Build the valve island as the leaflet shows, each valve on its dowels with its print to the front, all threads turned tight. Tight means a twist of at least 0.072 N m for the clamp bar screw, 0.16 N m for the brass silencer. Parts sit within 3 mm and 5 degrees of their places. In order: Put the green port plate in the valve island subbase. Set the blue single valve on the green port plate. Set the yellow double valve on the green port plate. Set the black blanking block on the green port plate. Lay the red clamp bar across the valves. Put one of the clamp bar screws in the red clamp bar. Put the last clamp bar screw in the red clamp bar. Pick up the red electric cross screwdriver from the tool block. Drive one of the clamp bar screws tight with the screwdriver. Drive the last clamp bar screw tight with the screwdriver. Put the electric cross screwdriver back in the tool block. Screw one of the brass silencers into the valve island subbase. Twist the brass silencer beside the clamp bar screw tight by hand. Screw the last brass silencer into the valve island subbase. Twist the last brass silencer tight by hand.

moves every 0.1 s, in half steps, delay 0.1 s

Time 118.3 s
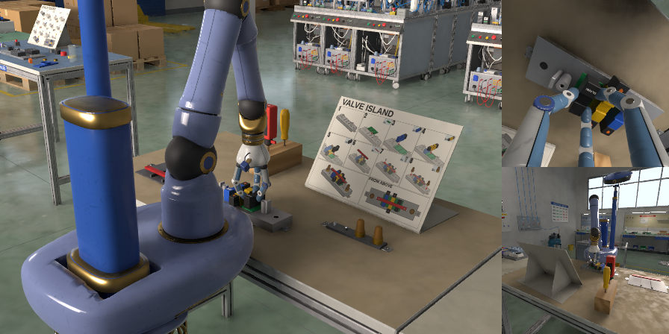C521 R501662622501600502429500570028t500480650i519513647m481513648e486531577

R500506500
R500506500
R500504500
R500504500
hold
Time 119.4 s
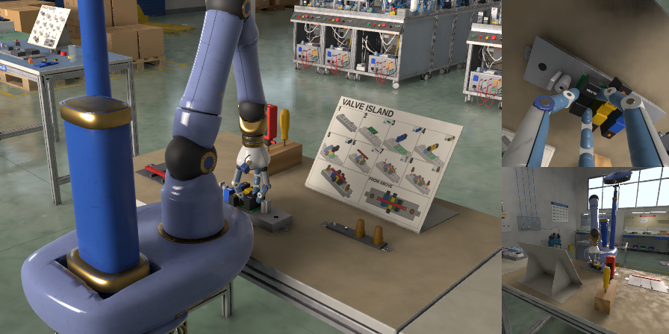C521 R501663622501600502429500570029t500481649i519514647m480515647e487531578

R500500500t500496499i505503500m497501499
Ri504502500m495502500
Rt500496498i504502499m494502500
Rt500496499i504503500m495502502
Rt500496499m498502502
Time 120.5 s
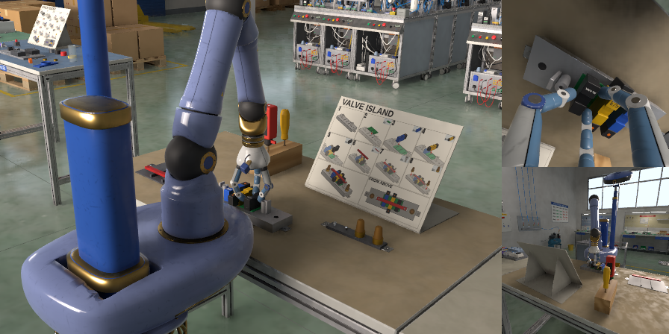C521 R501663622501600502429500570038t500476645i524516647m478516648e487531578

Rt500488504i496499501m503499499
Rt500486503i496500500m501500499
R503494497t500487494i512504492m487504493
R501480496t500491490i508502486m492502487
R501462496t500496487i507501486m494501487
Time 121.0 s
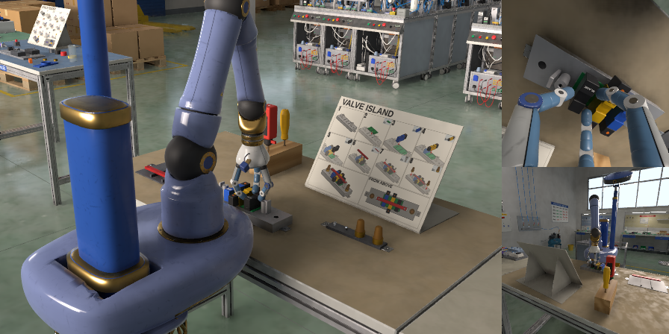C521 R501661622501600501429500571048t500466641i526516641m473516640e486531577

R501450499t500506491i498498491m503498492
R484454515500510500500i497498497m503498497
R457468545500528503500t500504499m504498499
R434484570499544504500t500503500i496498500m503498500
R418496585499554504500t500496503i498499499m502498499
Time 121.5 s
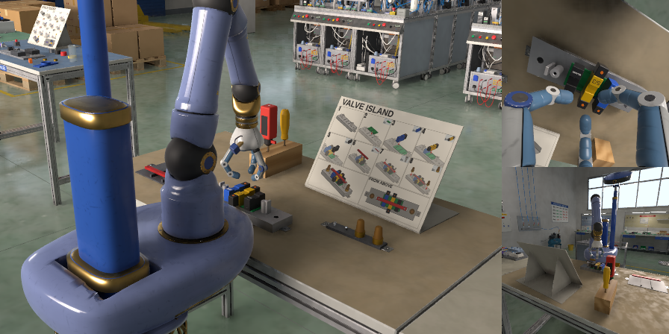C521 R493651631501600501444500583039t500473633i524514633m477514632e480529574

R409502592500558503500t500499501i493496498m506496498
R407506594501560501500t500502499i499499500m501499500
R409506592501560501500t500507497i497498499m503498499
R407506594501562501500t500503499i502501501m498501501
R409508592503560500500
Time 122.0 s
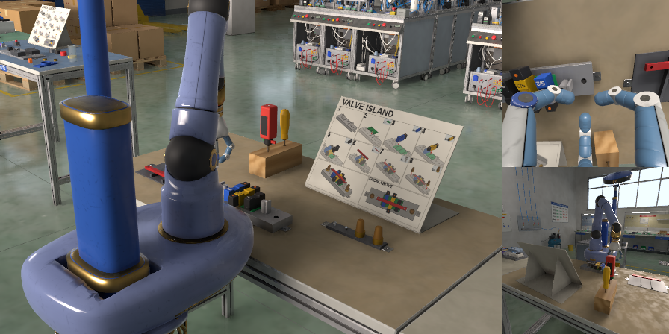C521 R467652656500600499498501600031t500476632i520512632m480511632e474536594

R407508594504560501500
R407508594503562503500
R407508594501562501500
R413508591503556500500
R420506581504552501500
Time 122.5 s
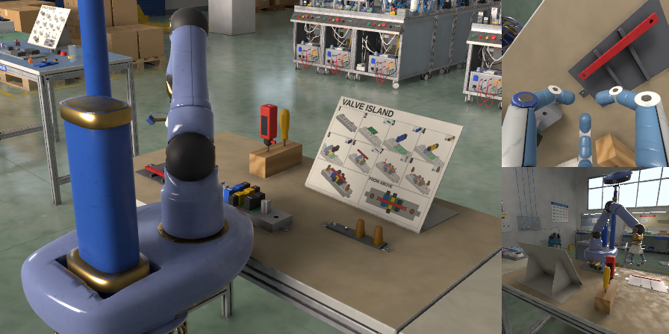C521 R441654681500600499553501585034t500475633i522512632m478512632e459551612

R437504564504542501500
R457504545503530500500
R477502528503518500500
hold
R500500503
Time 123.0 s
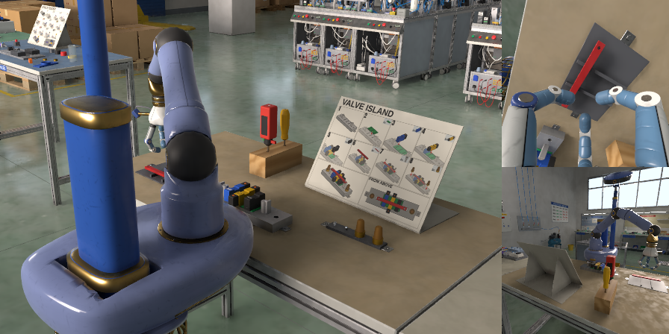C521 R431655691500600500572500569034t500475633i522512632m478512632e451561619

hold
hold
hold
Rt500507499i497498501m503499501
hold
Rt500506500
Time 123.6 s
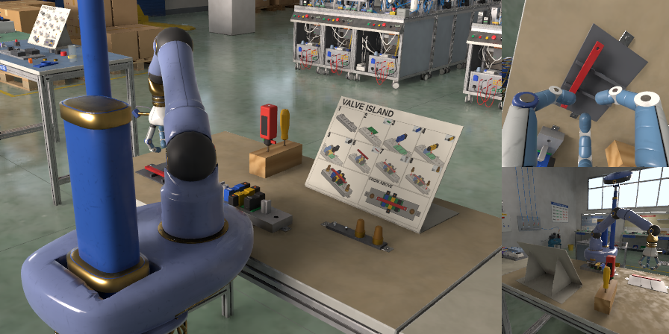C521 R431655691500600500572500569028t500480632i520511633m480512633e452561619

Ri497498501m503498501
Ri497498501m503498501
Rt500500501
Ri497498501m503498501
Ri497499501m503498501
Rt500499501i497499501m503498501
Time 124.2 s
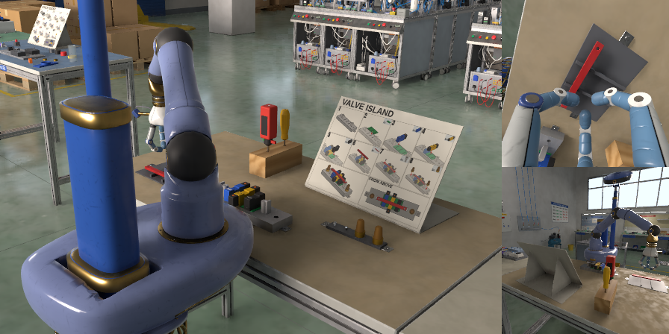C521 R431655691500600500572500569021t500482633i516509635m484509635e452561619

Ri497498501m503498501
Ri497498501m503498501
Rt500500501i498499501m502499501
R500502500i500500502m501500502
R497514497m499501502
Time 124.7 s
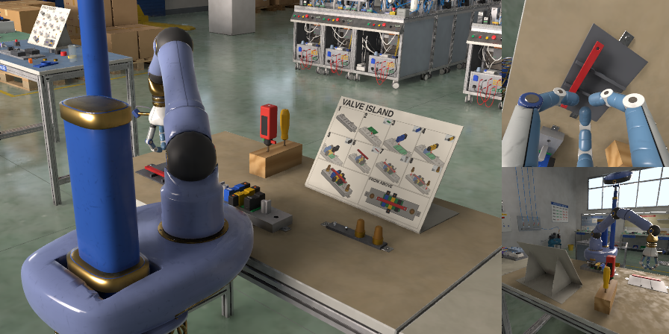C521 R431655691500600500572500569015t500481635i512507636m488507636e452561619

R494528497i501501502m499501502
R493542496i501501502m498501502
R493548496i502501502m498501502
R494542497t500500501i502501502m498501502
R497532500i502501502m498501502
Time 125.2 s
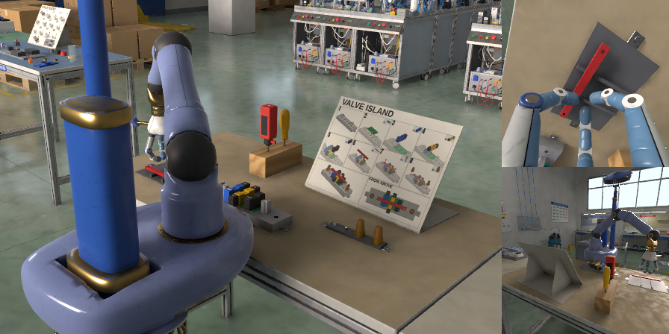C521 R429665691500600500572500569018t500481635i514508640m486508639e450565621

R500526500
R500524500i502501502m498501502
R497518497t500499500
R496510496t500499501i502501502m498501502
Rt500498503
